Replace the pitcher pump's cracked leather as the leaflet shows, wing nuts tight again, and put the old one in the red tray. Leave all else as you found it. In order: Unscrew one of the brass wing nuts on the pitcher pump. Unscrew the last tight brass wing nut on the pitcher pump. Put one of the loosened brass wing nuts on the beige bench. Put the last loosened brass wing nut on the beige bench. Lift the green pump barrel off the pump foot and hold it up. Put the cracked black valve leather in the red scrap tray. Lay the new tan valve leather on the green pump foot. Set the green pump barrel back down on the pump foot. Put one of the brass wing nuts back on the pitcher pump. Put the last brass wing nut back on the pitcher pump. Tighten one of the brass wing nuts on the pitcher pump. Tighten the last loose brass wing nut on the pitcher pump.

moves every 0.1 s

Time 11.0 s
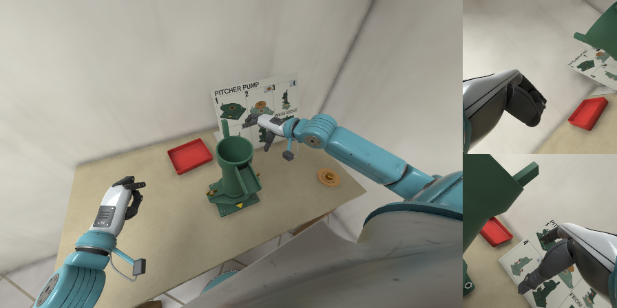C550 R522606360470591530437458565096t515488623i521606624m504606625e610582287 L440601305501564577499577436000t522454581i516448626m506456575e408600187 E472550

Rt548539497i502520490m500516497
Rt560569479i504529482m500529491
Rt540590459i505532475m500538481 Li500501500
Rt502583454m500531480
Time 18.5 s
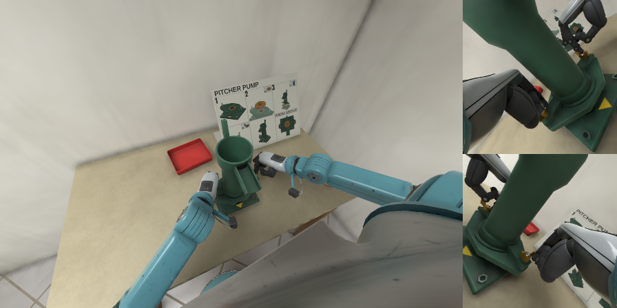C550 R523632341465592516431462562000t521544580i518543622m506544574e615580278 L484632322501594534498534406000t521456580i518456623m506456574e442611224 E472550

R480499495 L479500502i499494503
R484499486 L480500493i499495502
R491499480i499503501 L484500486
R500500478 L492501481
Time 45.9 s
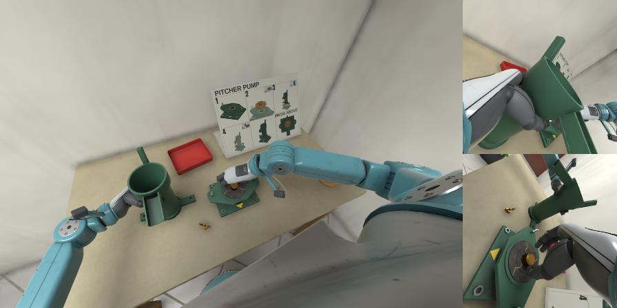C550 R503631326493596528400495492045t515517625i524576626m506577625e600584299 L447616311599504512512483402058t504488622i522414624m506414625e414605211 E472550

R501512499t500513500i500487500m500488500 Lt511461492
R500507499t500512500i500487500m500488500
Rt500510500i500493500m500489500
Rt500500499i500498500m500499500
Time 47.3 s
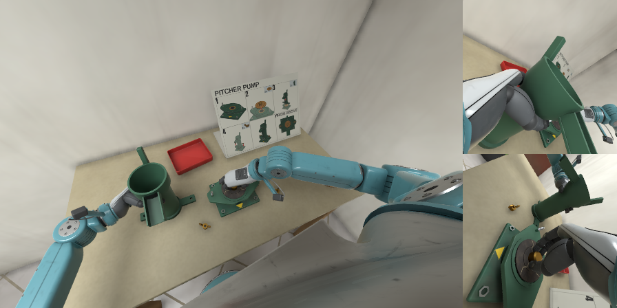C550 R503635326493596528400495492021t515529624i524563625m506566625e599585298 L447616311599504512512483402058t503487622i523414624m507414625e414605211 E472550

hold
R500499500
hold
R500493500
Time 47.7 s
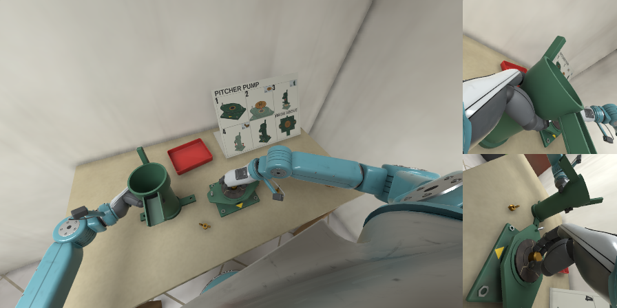C550 R503635326493596528400495492021t515529624i524563625m506566625e599585299 L447616311599504512512483402058t503487622i523414624m507414625e414605211 E472550

R500483499
R496476503
R488476511500502500500
R477484521500504500500 L502501498
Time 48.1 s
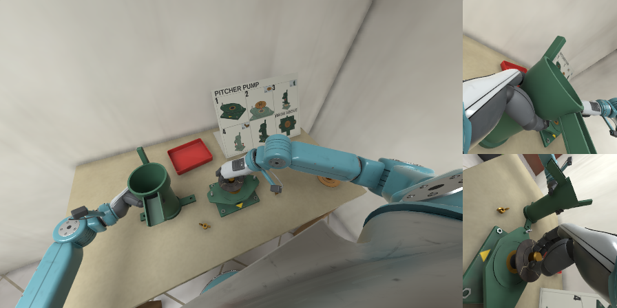C550 R499626329493596529400495494021t515529624i524563625m506566625e597584302 L447616311599504512512483402058t503487622i523414624m507414625e414605211 E472550

R467497529500505500500
R461506534500506500500
R459508537501507501500
R459509537501507501500
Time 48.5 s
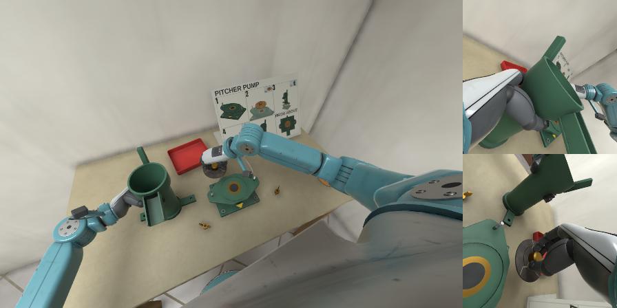C550 R482628344496596529400495503021t515529624i524563625m506566625e578591308 L448616311599504512512482402058t503487622i523414624m507414625e414605211 E472550

R458509537501506500500
R459509537501506500500
R459508537501507501500
R463508533501506501500
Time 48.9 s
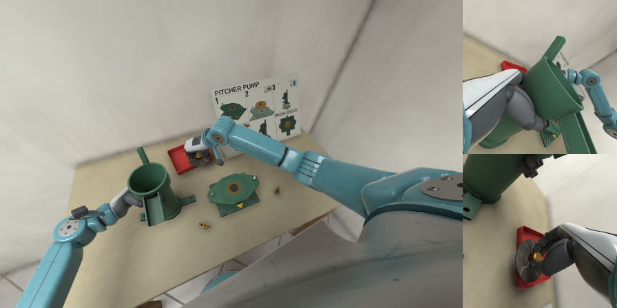C550 R464632359499596529401495512021t515529624i524563625m506566625e556592313 L447616311599504512512482402058t503487622i523414624m507414625e414605211 E472550

R469507528501505500500
R477505522501504500500
R484503515501503501500
R491502508
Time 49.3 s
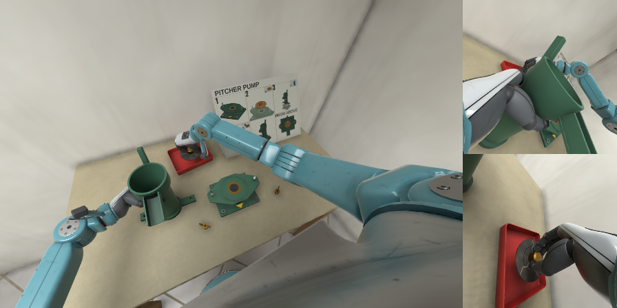C550 R455634368500596529402495517021t515529624i524563625m506566625e541588315 L448616311599504512512482402058t503487622i523414624m507414625e414605211 E472550

hold
hold
R501499500
hold
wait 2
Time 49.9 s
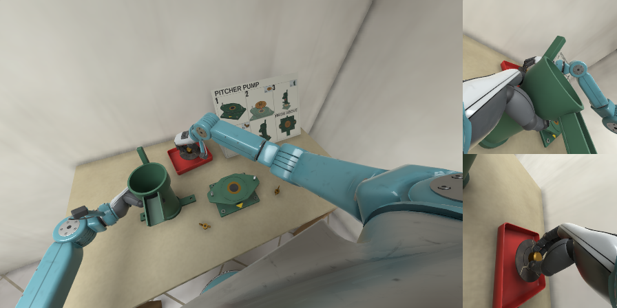C550 R455635368500596530402495517021t515529624i524563625m506566625e540588315 L448616311599504512512482402058t503487622i523414624m507414625e414605211 E472550

R500509499
R500519499
R501523499500501499500
R501520499
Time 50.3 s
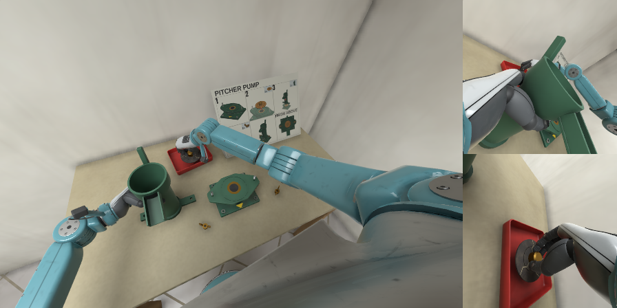C550 R455641368501596530402495518020t515529624i524563625m506566625e539589313 L448616311599504512512482402058t503487622i523414624m507414625e414605211 E472550

R500515499
R501510500
R501504500
hold
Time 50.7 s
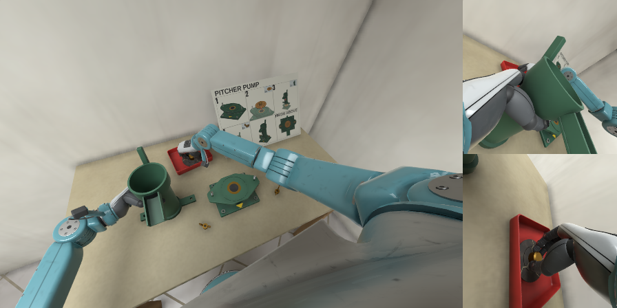C550 R455646368501596530402495518020t515529624i524563625m506566625e537590312 L448616311599504512512482402058t503487622i523414624m507414625e414605211 E472550

hold
Rt500509497i499495499m500495498
Rt500503500i500498500m500498500
Rt500499500i500501500m500501500
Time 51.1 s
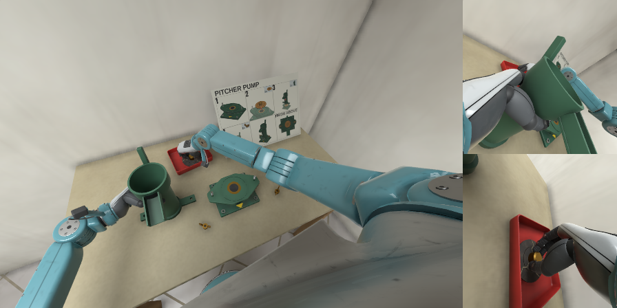C550 R455646368501595530402495518022t515528624i524563625m506566625e537590312 L448616311599504512512482402058t503487622i523414624m507414625e414605211 E472550

Rt500499500i500502500m500502500
Rt500499500i500502500m500502500
Rt500498500i500503500m500502500
Rt500494500i500507500m500505500
Rt500490500i500511500m500510500
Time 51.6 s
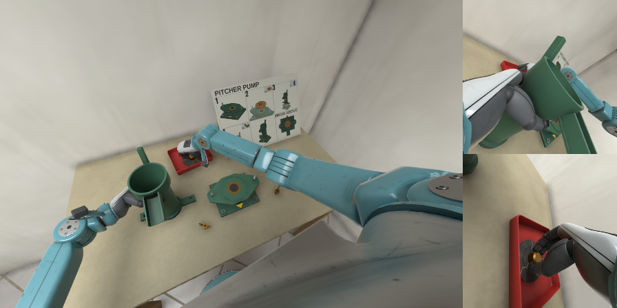C550 R455646368501595530402495518026t515526625i524566625m506569625e537590312 L448616311599504512512482402058t503487622i523414624m507414625e414605211 E472550

Ri500510500m500508500
hold
hold
hold
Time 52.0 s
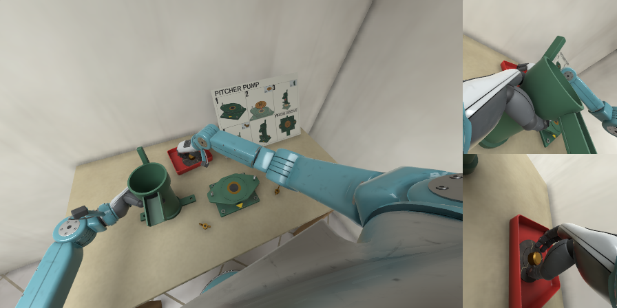C550 R455646368501595530402495518045t515517625i524577625m506577625e537590312 L448616311599504512512482402058t503487622i523414624m507414625e414605211 E472550

R500498499
R500487499
R503476499
R514472498500505502500
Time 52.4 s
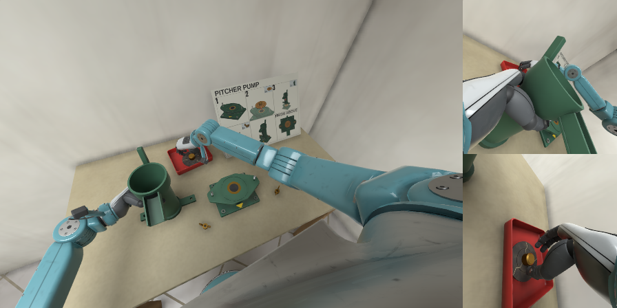C550 R456639368501595530402495519045t515517625i524577625m506577625e539589313 L448616311599504512512482402058t503487622i523414624m507414625e414605211 E472550

R527476495499511505500
R538484493499515506500
R543490492498517506500
R544494492498518507500
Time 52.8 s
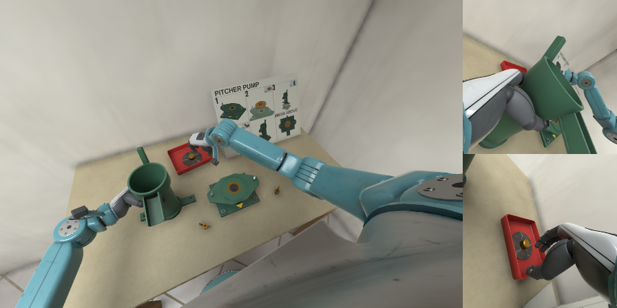C550 R471633365499596528410487541046t515517625i524577625m506577625e555595310 L447616311599504512512482402058t503487622i523414624m507414625e414605211 E472550

R544495493498518507500
R545497493498518506500
R544497493498518506500
R544498492498518506500
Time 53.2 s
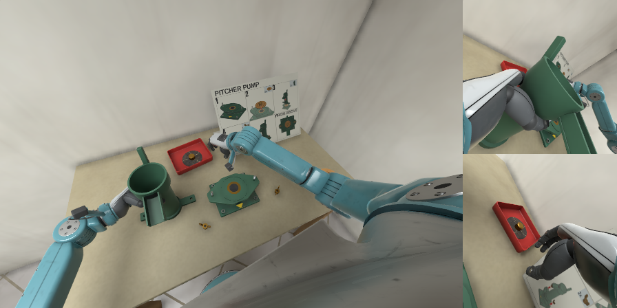C550 R490631363496597526425480563046t515517625i524577625m506577625e571600300 L447616311599504512512482402058t503487622i523414624m507414625e414605211 E472550

R544498493499518506500
R544499494499518505500
R544500494498518505500
R544500494498518505500
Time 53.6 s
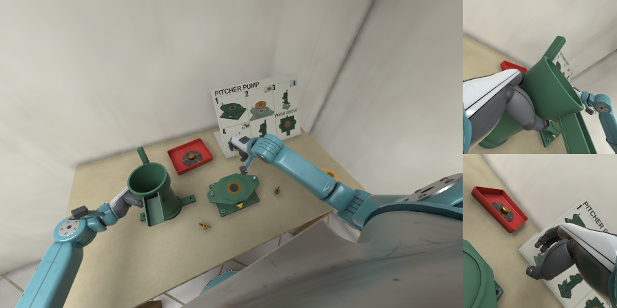C550 R509631360494597524447476581046t515517625i524577625m506577625e583602289 L448616311599504512512482402058t503487622i523414624m507414625e414605211 E472550

R544500493498518505500
R544501493498518505500
R544502494498518505500
R544502494498519506500
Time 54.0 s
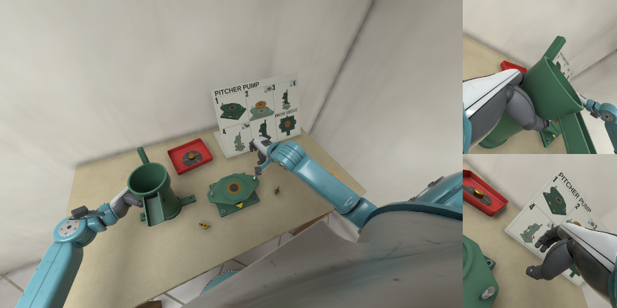C550 R528632358493597523472476593046t515517625i524577625m506577625e591602277 L448616311599504512512482402058t503487622i523414624m507414625e414605211 E472550

R544502493498519506500
R544502493498518505500
R545502494498518505500
R545502494498518505500
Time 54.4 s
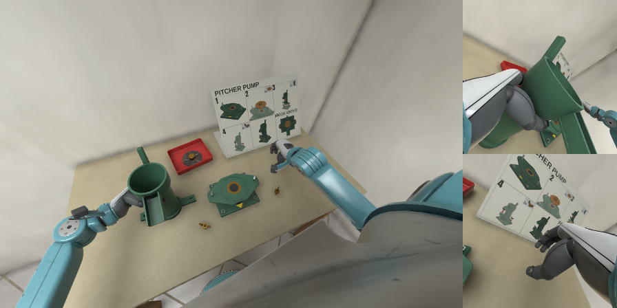C550 R547633356490597522500478598046t515517625i524577625m506577625e595602264 L448616311599504512512482402058t503487622i523414624m507414625e414605211 E472550

R545502493498518505500
R545503492498518505500
R545503492498519505500
R545503492498519506500
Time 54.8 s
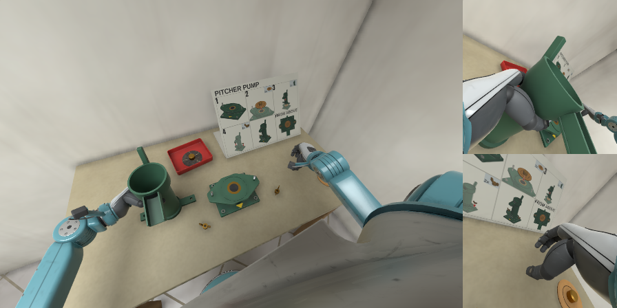C550 R566633353488597522529482594046t515517625i524577625m506577625e597601254 L448616311599504512512482402058t503487622i523414624m507414625e414605211 E472550

R546503492498518506500
R546503492499518505500
R546502492499518505500
R546502492498518506500
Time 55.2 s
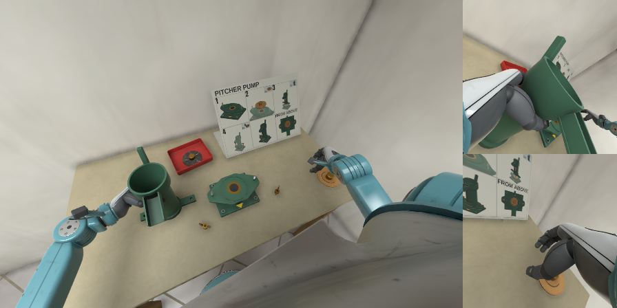C550 R585635350485596523554488584046t515517625i524577625m506577625e596600247 L448616311599504512512482402058t503487622i523414624m508414625e414605211 E472550

R544502491498517506500
R539501492499515505500
R532501493499512504500
R523501495499509502500
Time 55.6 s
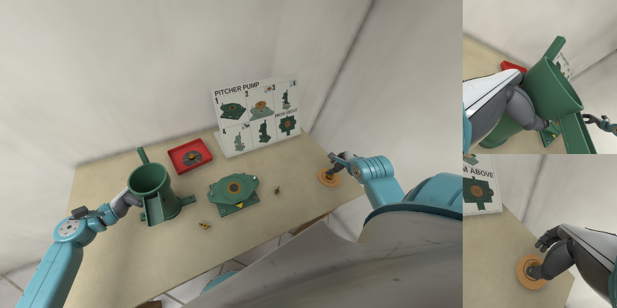C550 R601635347483595524570494571046t515517625i524577625m506577625e596600245 L448616311599504512512482402058t503487622i523414624m508414625e414605211 E472550

R515500497499506501500
R507500499
hold
hold
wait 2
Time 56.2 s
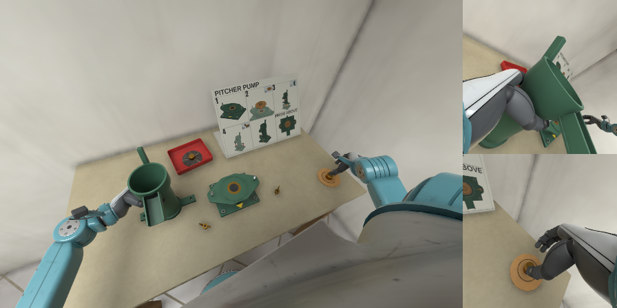C550 R603635347483596524573495569046t515517625i524577625m506577625e596600245 L448616311599504512512482402058t503487622i523414624m508414625e414605211 E472550

hold
hold
hold
R501501499
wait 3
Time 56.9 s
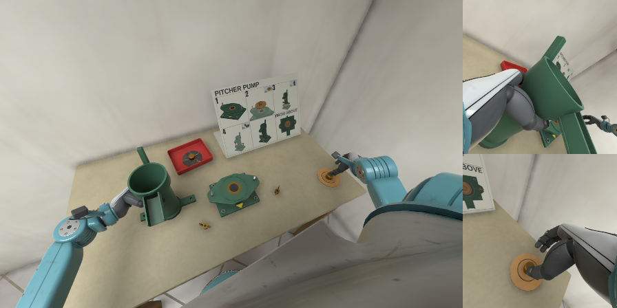C550 R603636347483596524573495569046t515517625i524577625m506577625e596600245 L448616311599504512512482402058t503487622i523414624m508414625e414605211 E472550

R501509499e499500498
R501519499501501500500e496502497
R501522498e494504498
R501520499t500505500i499497500m501497500e493504499
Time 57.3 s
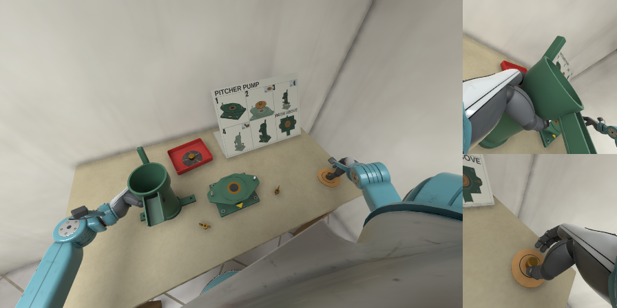C550 R604643346484595525573495568045t515517625i524577625m506577625e595601244 L448616311599504512512482402058t503487622i523414624m508414625e414605211 E472550

R501517500t500510500i499491500m501492500
R501513499t500514500i500488500m500488500
R500507499t500512500i500488500m500488500
Rt500502500i500494500m500494500
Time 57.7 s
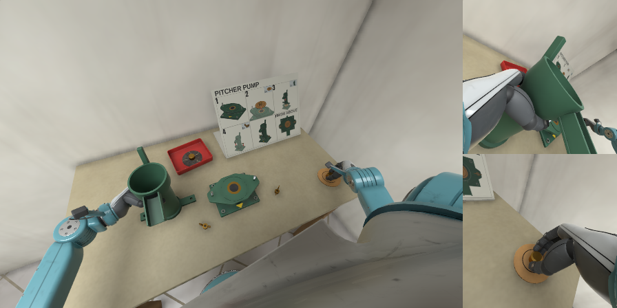C550 R604647346484595525573494568023t515528625i524566626m506566626e593602244 L448616311599504512512482402058t503487622i523414624m508414625e414605211 E472550

Rt501501499i500501499m500501499
Rt501507497i499500499m500500498
Rt501512496i499498498m500498497
Rt501510497
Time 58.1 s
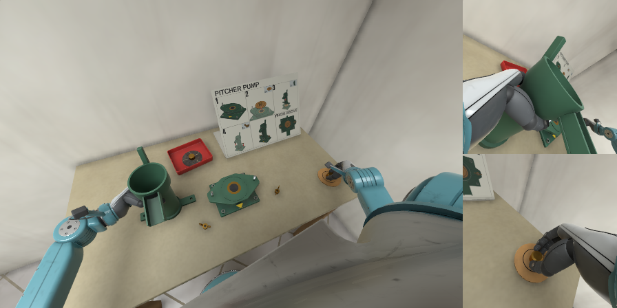C550 R604648346484595525573495568022t515530623i523567625m507568624e593602244 L448616311599504512512482402058t503487622i523414624m508414625e414605211 E472550

Rt501508498i500494499m500494499
Rt500505499i500495499m500495499
R501497499
R501488499
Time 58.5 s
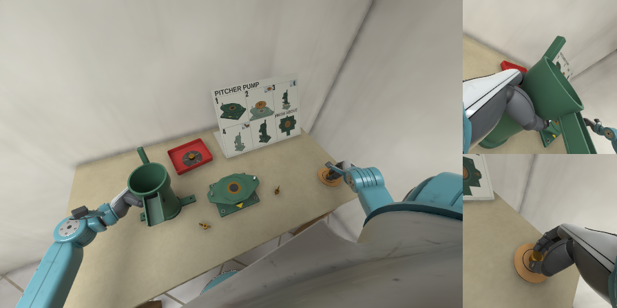C550 R604647346484595525573495568022t515529624i524565625m507567625e593602244 L448616311599504512512482402058t503487622i523414624m508414625e414605211 E472550

R500478500m499496499
R496471499500497501500
R491469498499494500500t501508498i499497500
R482478498499488500500t501509498m500496499
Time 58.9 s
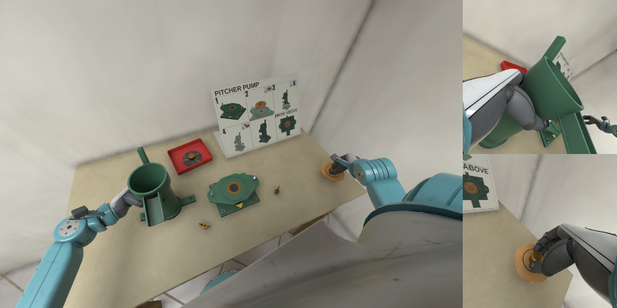C550 R601635346482596524569495572022t515529624i524566625m506567625e597599243 L448616311599504512512482402058t503487622i523414624m508414625e414605211 E472550

R474489498500484500500t501510497i499496499m500495498
R470495497500481500500t501511497i499495498
R469495496500481500500i499494498m500493498
R469494496500481501500e517486501
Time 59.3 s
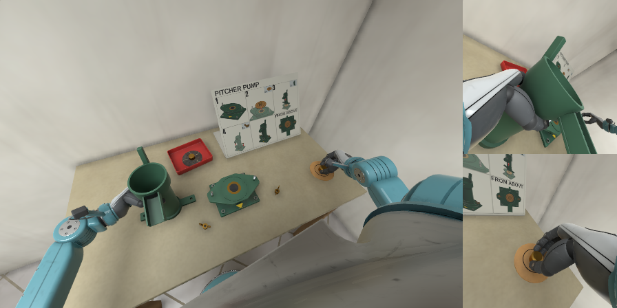C550 R588633344477596518547495588021t515530624i523565625m506567625e602595242 L448616311599504512512482402058t503487622i523414624m508414625e414605211 E472550

R469494496500481501500
R469494495500481500500
R468493495500481500500
R468493495500480501500
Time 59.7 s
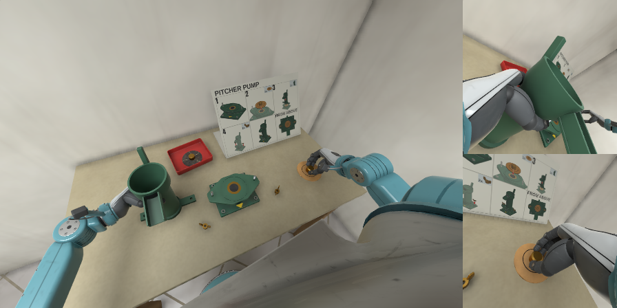C550 R574630342473596510520495598021t515530624i523565625m506566625e608590244 L448616311599504512512482402058t503487622i523414624m508414625e414605211 E472550

R469493495500480501500
R469493495500481500500
R468493495500481500500
R468493495500481501500
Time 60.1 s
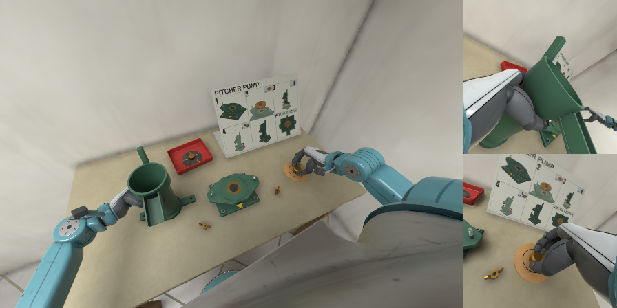C550 R562628340471596503495495600021t515530624i523565625m506566625e613585251 L448616311599504512512482402058t503487622i523414624m508414625e414605211 E472550

R469493495500481501500
R469494494500481501500
R469494494500481501500
R470494494500481501500
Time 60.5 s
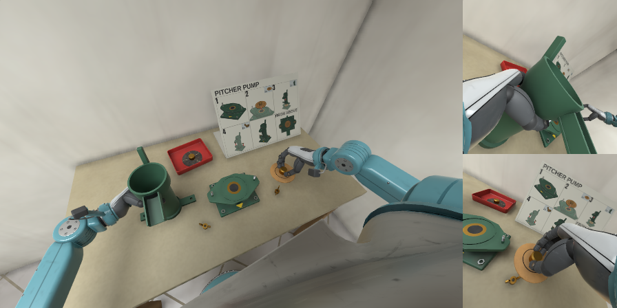C550 R546625337471596494464495593021t515530624i523565625m506566625e617581261 L448616311599504512512482402058t503487622i523414624m508414625e414605211 E472550

R470494494500481501500
R470495495500481501500
R471495495500481500500
R471496494500481500500
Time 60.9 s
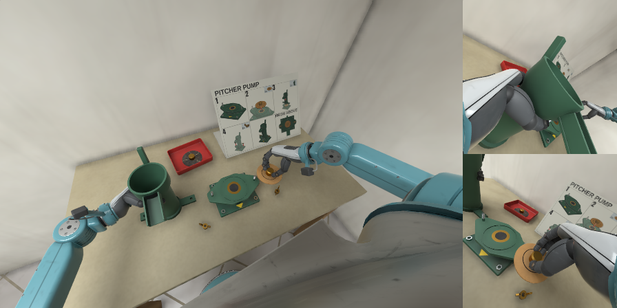C550 R535623334473595487442495581021t515530624i523565625m506566625e618577275 L448616311599504512512482402058t503487622i523414624m508414625e414605211 E472550

R472496494500481501500t500511497
R473497494501481501500
R473497494501481501500
R473498495500481501500
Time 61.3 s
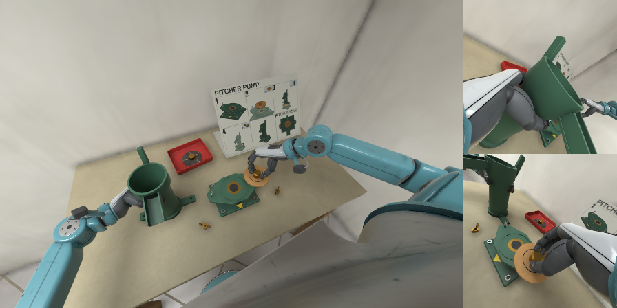C550 R523622332478596480421494562021t515530624i523565625m506566625e614575288 L448616311599504512512482402058t503487622i523414624m508414625e414605211 E472550

R473499495500481501500
R474500494500481501500
R476500494500481500500
R478501495500482500500
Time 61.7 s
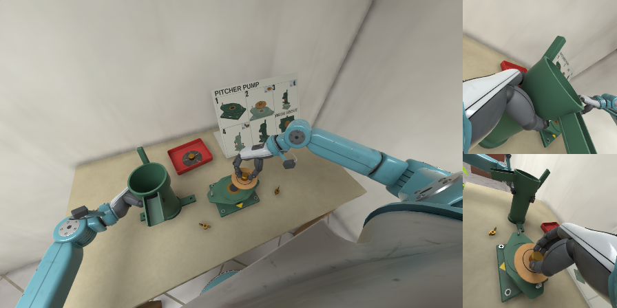C550 R511623329485595474406494534021t515530624i523565625m506566625e605581297 L448616311599504512512482402058t503487622i523414624m508414625e414605211 E472550

R479502495500482500500
R482503495500484500500
R485502497500487501500
R490501498500491501500
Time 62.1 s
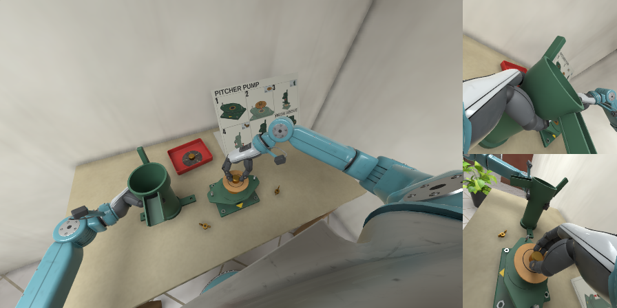C550 R504624327491595471401494512021t515530624i523565625m506566625e594586303 L448616311599504512512482402058t503487622i523414624m508414625e414605211 E472550

R494501498500495500500
R497500499500498500500
Lt511461491i500522498m498521495
hold
R501499499500500500500
hold
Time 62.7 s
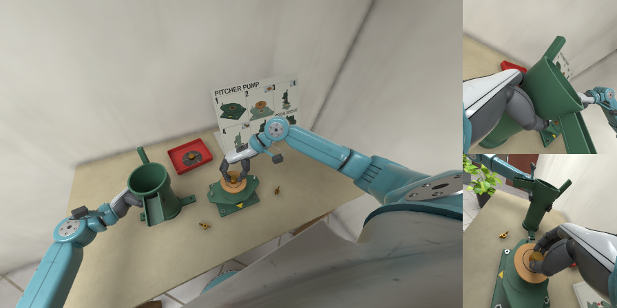C550 R503624327492595471401494509021t515530624i523565625m506566625e592587304 L448616311599504512512482402058t503487622i523414624m507414625e414605211 E472550

hold
hold
R502509499502500500500
R503517498504500500500
R502518497503500500500
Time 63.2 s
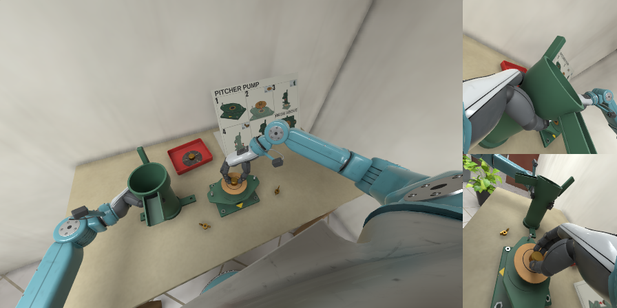C550 R503628327492596473401494509021t515530624i523565625m506566625e592588303 L448616311599504512512482402058t504487622i523414624m507414625e414605211 E472550

R501514498503500500500
R501511498
R501509499
R501508499
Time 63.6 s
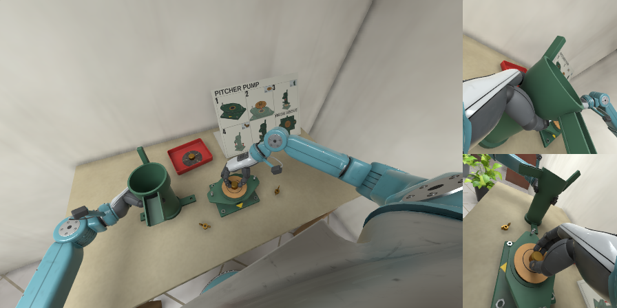C550 R504634326492597476401494509021t515530624i523565625m506566625e593589301 L448616311599504512512482402058t504487622i523414624m507414625e414605211 E472550

R500506499
R500503499
hold
R501501500
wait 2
R500499500
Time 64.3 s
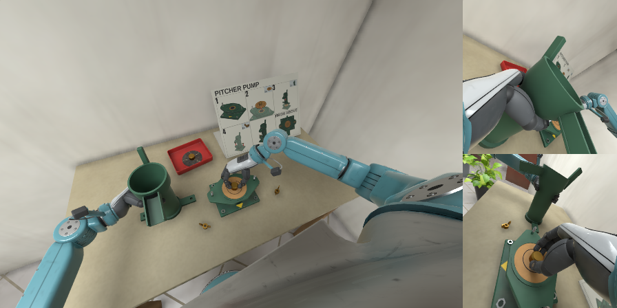C550 R504635326492597476401494509021t515530624i523565625m506566625e592589301 L448616311599504512512483402058t504487622i523414624m507414625e414605211 E472550

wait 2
R501500499
Rt500506499i500497500m500496499
R501501499t500501500i500499500m500499500
Rt500499500i500501500m500501500
Rt500499500i500502500m500502500
Rt500498500i500502500m500502500 Lt509462492i500521499
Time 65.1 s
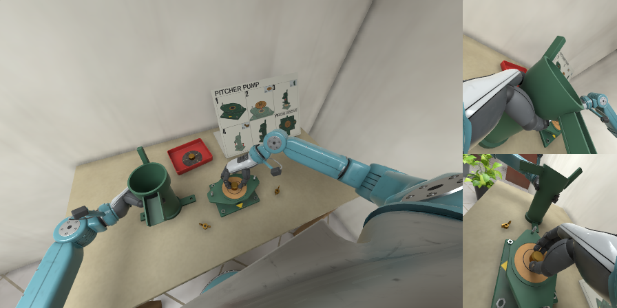C550 R504635326492597476401494509025t515528624i524567625m506569625e592589301 L448616311599504512512482402058t504487622i523414624m507414625e414605211 E472550

Rt500497500i500503500m500502500
Rt500491500i500508500m500507500
Rt500490500i500509500m500508500
hold
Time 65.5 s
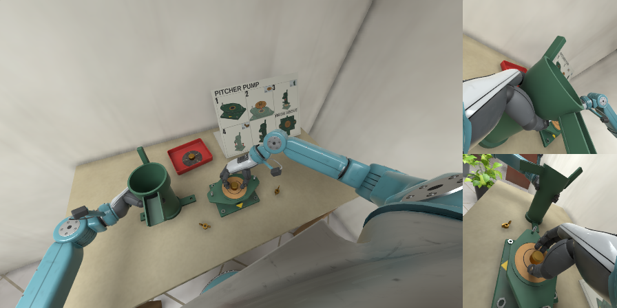C550 R504635326492597476401494509041t514520624i524575625m506575625e592590301 L448616311599504512512482402058t503487622i523414624m507414625e414605211 E472550

hold
Rt501498500
hold
R500496499
R501486499
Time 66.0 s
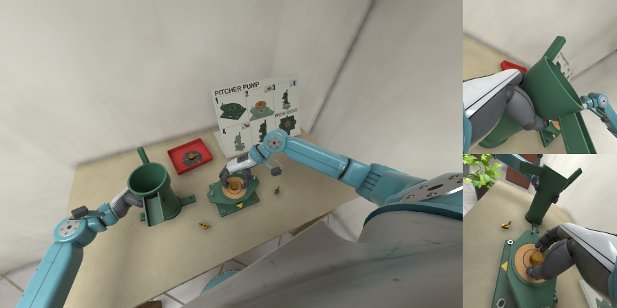C550 R504635326492597476401494509045t515517624i524577625m506577625e592589301 L448616311599504512512482402058t503487622i523414624m507414625e414605211 E472550

R504477498501501500500t500505500i500496500m500495500
R512474496502505500500
R521478494503510501500i500496500m500495500
R530487492504514501500t500504500i500496500m500496500
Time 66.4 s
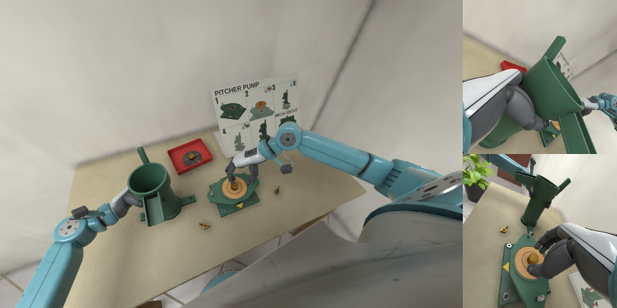C550 R510625325489597480402493519036t515522624i524573625m506572625e600584299 L448616311599504512512482402058t503487622i523414624m507414625e414605211 E472550

R535495493505516500500t500501500i500499500m500499500
R536499496506516499500t500505499i500498500m500497499
R537502501506516497500t500502500i500498500m500499500e531466480
R537505505505515495500t500502500i500499500m500498500e523474480
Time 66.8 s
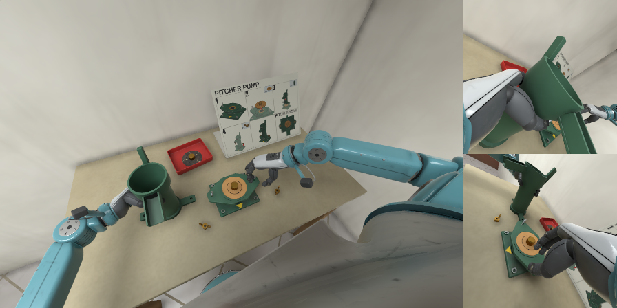C550 R523624324487599490408492539030t515525624i524571625m506570625e617569290 L448616311599504512512482402058t503487622i523414624m507414625e414605211 E472550

R537509506505515494500t500498500m500500501e516484478
R536513506504515493500t500501500i500499500m500499500
R533515505503514493500t500506499i500497500m500497499
R528515504502512494500t500499500i500501500m500499499
